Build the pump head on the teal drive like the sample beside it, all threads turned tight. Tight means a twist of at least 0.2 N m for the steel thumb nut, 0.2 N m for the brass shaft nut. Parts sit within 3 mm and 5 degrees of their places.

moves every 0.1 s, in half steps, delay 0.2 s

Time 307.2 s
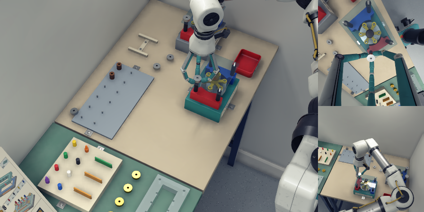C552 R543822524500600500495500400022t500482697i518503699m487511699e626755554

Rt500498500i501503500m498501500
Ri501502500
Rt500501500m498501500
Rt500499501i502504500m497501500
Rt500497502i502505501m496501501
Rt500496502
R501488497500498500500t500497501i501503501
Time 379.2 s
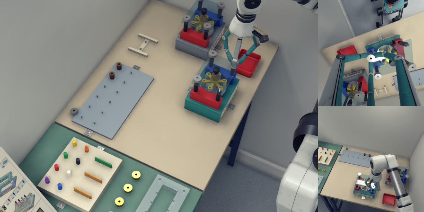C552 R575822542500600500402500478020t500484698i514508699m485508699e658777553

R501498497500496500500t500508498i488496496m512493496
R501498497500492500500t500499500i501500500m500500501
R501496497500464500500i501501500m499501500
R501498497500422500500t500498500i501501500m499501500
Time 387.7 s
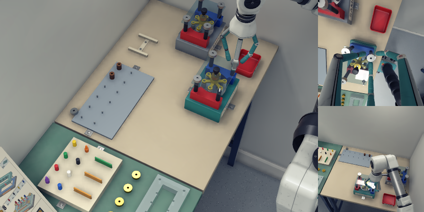C552 R575822542500600500573500432037t500475700i522512700m479512699e658777553

R501498497500354500500
R501498497500354500500
R501496497501352502500
R500498496500352500500
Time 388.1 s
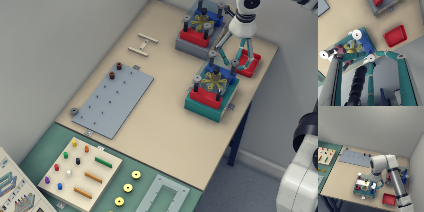C552 R575822542500600500599500517036t500475700i522512700m479512699e658777553

R500498496500352500500
R500496496500354500500e506494499
R501496497500362500500
R501496497500400500500
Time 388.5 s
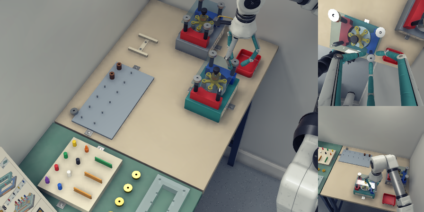C552 R575822542500600500554500584036t500475700i522512700m479512699e658778553

R501498497500442500500
hold
hold
hold
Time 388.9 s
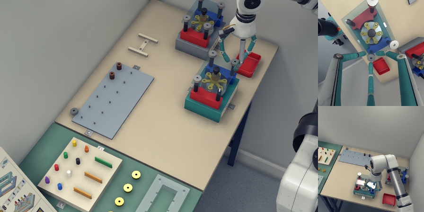C552 R575822542500600500496500600036t500475700i522512700m479512699e658777553

hold
R501496497500506500500t500506500i495498500m504498501
R501496497500514500500
R501496497500522500500t500506500i495497500m504498500
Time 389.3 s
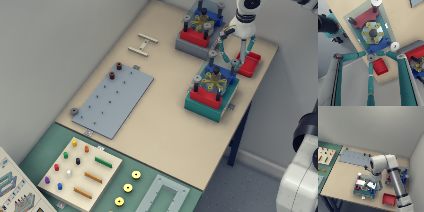C552 R575822542500600500492500600036t500475700i522512700m479512699e658777553

R500498496500536500500t500503499i497498499m503499499
R500498496500568500500t500509497i489494496m511494496
R500498496500602500500t500515495i482490493m518490493
R501498497500626500500t500513496
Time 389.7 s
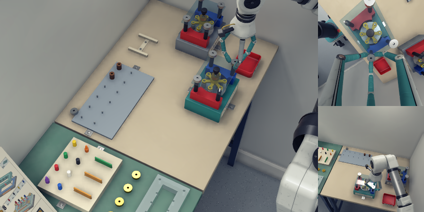C552 R575822542500600500507500600024t500482699i516509699m484510699e658777553

R501496497500636500500i483491494m515490494
R501496497500642500500
R501496497502644499500
R501498497502644499500
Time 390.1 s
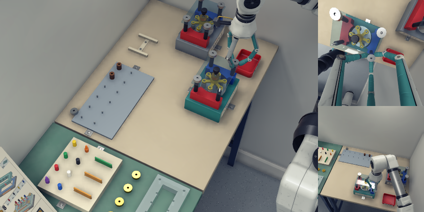C552 R575822542500600499560500580021t500484699i515508699m486509699e658777553

R501498497502644499500
R501496497500644500500e508496498
R501496497500644500500
R501496497500644500500
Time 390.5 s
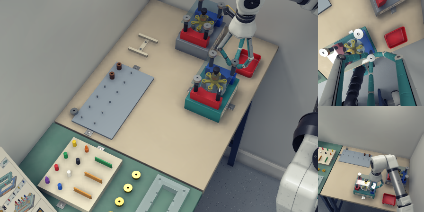C552 R575822542500600500600500502020t500484699i515508699m486509699e658778553

R503498496500642500500
R503498496500642500500
R503498496502644499500
R503496496502644499500t500513496i482492494m516490494
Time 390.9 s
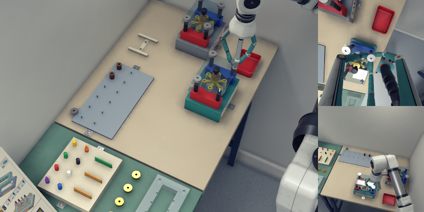C552 R575822542500600500571500429020t500484699i515508699m485509699e658777553

R503498496500644500500t500515495i480490493m519488493e508496498
R503498496500644500500t500517494i478489491m521487491
R503498496500644500500i478488491m522487491
R500498496500644500500i479488491m522488491
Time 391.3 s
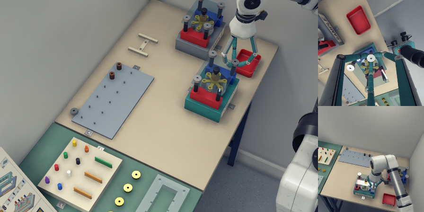C552 R575822542500600500498500400020t500484699i514508699m485508699e658777553

R500496496500642500500t500516495
R502496495500642500500
R502498495500636500500
R500498496500600500500
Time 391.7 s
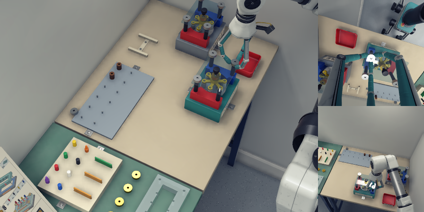C552 R575822542500600500427500432020t500484699i515508699m485508699e658777553

Rt500515495i479489492m521489492
R500496496
hold
hold
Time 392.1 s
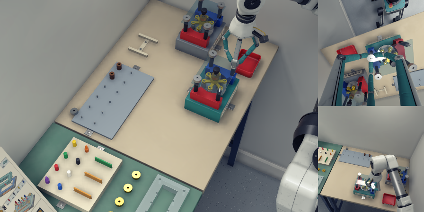C552 R575822542500600500403500478020t500484698i514508699m485508699e658777553

hold
R500496496500494500500t500507498i490494497m511495497
R500498496500488500500t500501500i500500501m500500501
R500498496500478500500t500499500i501500500m499500500
R500498496500466500500t500499500i501501500
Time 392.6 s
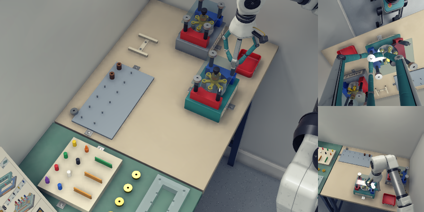C552 R575822542500600500402500478020t500484699i515509699m485508699e658777553

R500498496500434500500t500498499i502501499m499501499e511492499
R501498497500400500500t500498500i502501500m498502500
R501496497500374500500t500497500i503501500m497502500
R501496497500362500500i502501500m498501500
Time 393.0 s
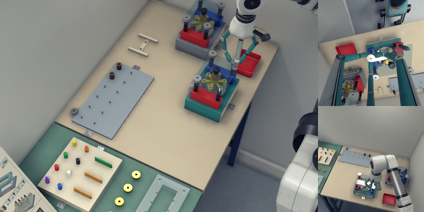C552 R575822542500600500408500460025t500482699i516510699m483509699e658777553

R501498497500358500500i502501500
R501498497500356500500t500499500
R501498497500356500500t500498500i501501500m499501500
R501496497500356500500
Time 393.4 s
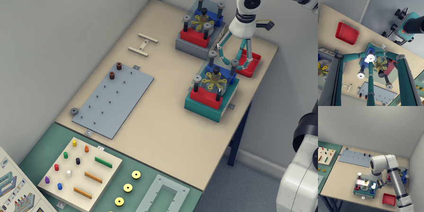C552 R575822542500600500458500409031t500479699i519511699m480511699e658776553

R501496497501356502500
R501496497501356502500
R501498497501356502500
R500498496500356500500
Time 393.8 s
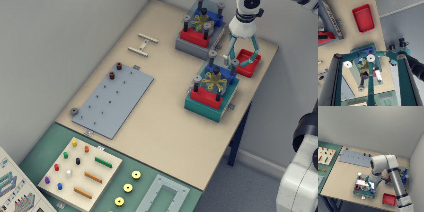C552 R575822542500600500536500407034t500477699i520512699m479512699e658777553

R500498496500356500500e506496499
R500498496500356500500
R501496497501356502500
R501496497501356502500
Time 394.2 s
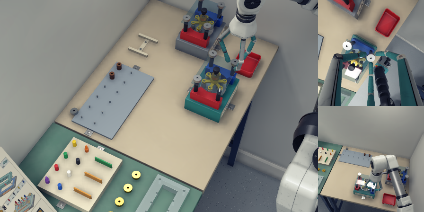C552 R575822542500600500588500453034t500477699i520512699m479512699e658777553

R501496497500358500500
R501496497500358500500
R501496497500356500500
R501498497501356502500
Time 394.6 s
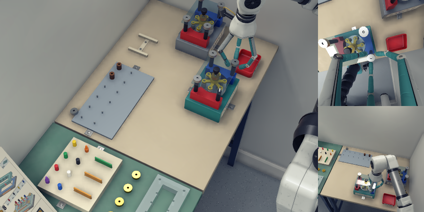C552 R575822542500600500595500531034t500477699i520512699m479512699e658777553

R500498496500356500500
R500498496500364500500e506496499
R500496496500400500500
hold
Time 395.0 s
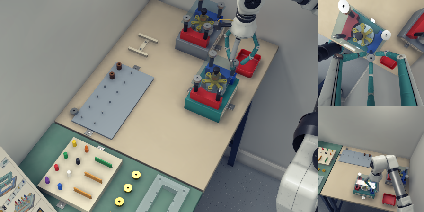C552 R575822542500600500535500594034t500477699i520512699m479512699e658778553

hold
hold
hold
R501498497
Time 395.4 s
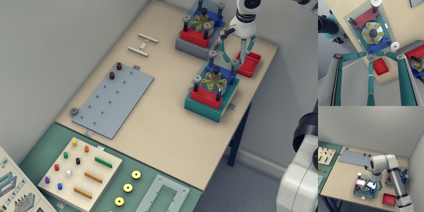C552 R575822542500600500492500600034t500477699i520512699m479512699e658777553

Rt500504500i496497500m504498500
Rt500510500i491494500m509495500
Rt500503500i494497499m505497499
Rt500515495i480488492m520489492
Rt500528487i463479480m536479481
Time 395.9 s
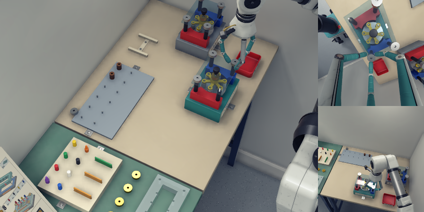C552 R575822542500600500492500600025t500482699i516509700m483509699e658777553

Rt500537482i453473471m546474472
R501496497500524500500t500535483m545475473
R499496498500570500500t500534484
R499496498500614500500t500533485i454472471m545477474
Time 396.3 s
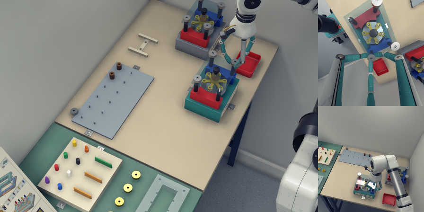C552 R575822542500600500492500600018t500485697i514509699m486507698e658777553

R499496498500640500500
R499496498500650500500
R499496498500652500500
R501496497500652500500
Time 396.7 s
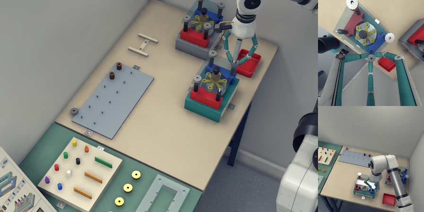C552 R575822542500600500531500595018t500485697i514509699m486506698e658777553

R502496499502654499500
R502496499502654499500e506496499
R502496499500654500500
R502496499500628500500
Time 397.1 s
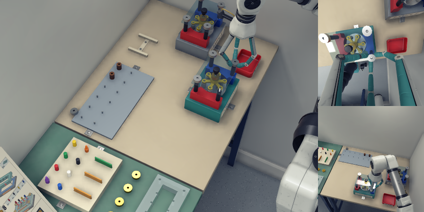C552 R575822542500600500595500531018t500485697i515508699m487507698e658778553

R503496501500584500500i451476472m542475475
Ri449479472m539474476
Ri447482471m536471476
Ri447483471m537468475
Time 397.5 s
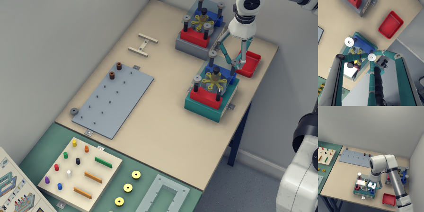C552 R574822541500600500593500464019t500485697i519504699m491510697e658777553

Ri448484471m538467474
R503496496500508500500
R503496496500546500500i448486472m538466474
R503496496500592500500t501533485m538465473
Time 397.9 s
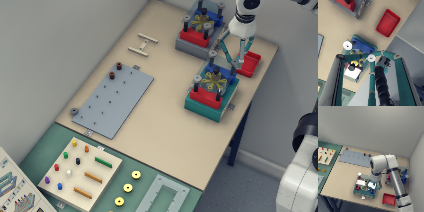C552 R574822542500600500589500454018t500485697i516502698m490512698e658777553

R503496496500626500500t501533485i447488471m537464473
R504496495500634500500t501533485i446491472m535461473
R504494495500602500500t501533485i446494472m532457473
Rt501532486i445496473m530455474
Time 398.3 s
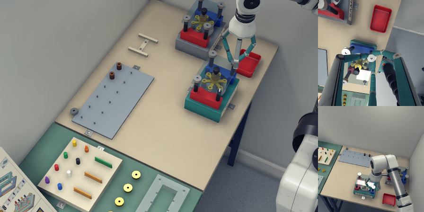C552 R574822542500600500571500430018t500486697i516499698m492514697e658777553

Rt501532486i445498473m530453473
Rt501532486i445499473m529452473
Rt501532485i444501472m528451472
Rt501532486i444502473m528449472
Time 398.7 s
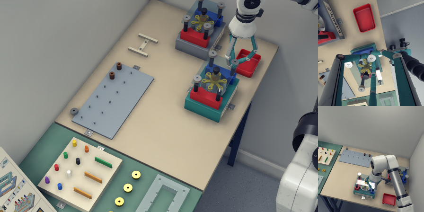C552 R574822543499600500527500404018t500486697i516498697m493515697e658777553

R503494494502500499500t501517494i470494488m521476488
R503494494500494500500t500500501i500500501m500500501
R503496494500488500500t500499500i501500500m500501500
R502496495499484498500t500499500i501502500m498501500
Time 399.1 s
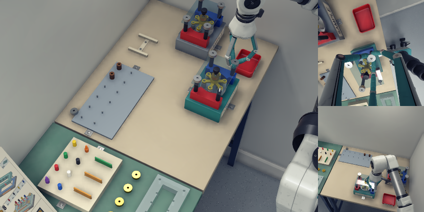C552 R574822542499600500526500403019t500485697i516498698m493515697e658777553

R502498495499482498500t500499499i500502499m498500499
R502496495499482498500t500499499i501502499m498501499
R500496496500466500500t500494501i505509501m492500501
R501496497500436500500t500492502i505512502m490498502e511494499
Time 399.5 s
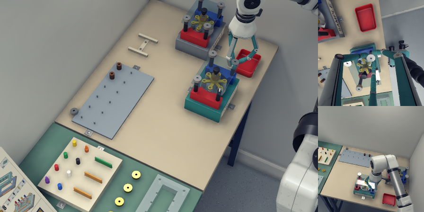C552 R575822542500600500533500406024t500482697i519499698m491517698e658777553

R501496497501408502500t500493502i503510502m491497502
R501498497500392500500t500498501i500505501m495497501
R501498497500406500500m497498500
R501498497500438500500t500501500m498499500
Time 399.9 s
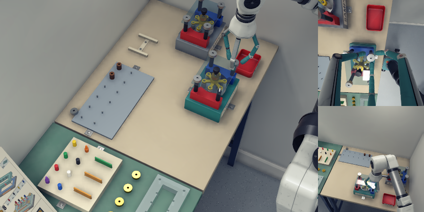C552 R575822542500600500559500420037t500474699i523510699m481515699e658777553

hold
hold
Ri500501500
hold
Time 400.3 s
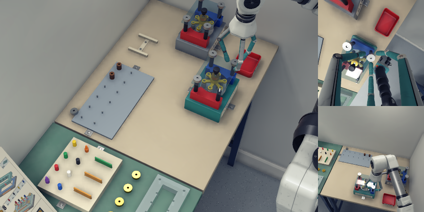C552 R575822542500600500587500450038t500474699i522512700m479513699e658777553

Rt500502500i497499500m502499500
Rt500508500i492496500m507496500
Rt500511500i489494500m510494500
Rt500503499i495497498m504498499
Rt500514495i482489492m518490493
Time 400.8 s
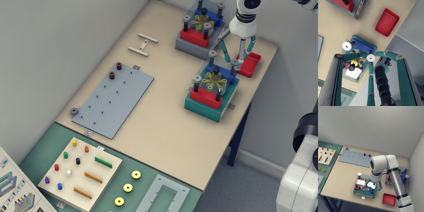C552 R575822542500600500587500451027t500480699i517510700m483510699e658777553

Rt500526489i467481483m533481483
R500496496502504499500t500533485i459476477m540477477
R501496497502530499500t500532486m540477478
R501496497500554500500i458476476m540477477
R503494496501554502500t500535485i453474472m544475474
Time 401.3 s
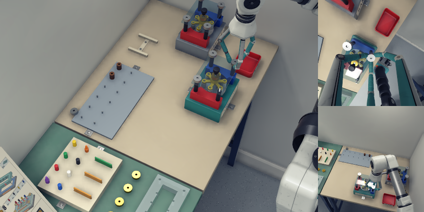C552 R575822542500600500587500450019t500484697i514508698m487508698e658777553

Rt500535484i451475471m542473474
Ri449477471m540471474
Ri450479472
hold
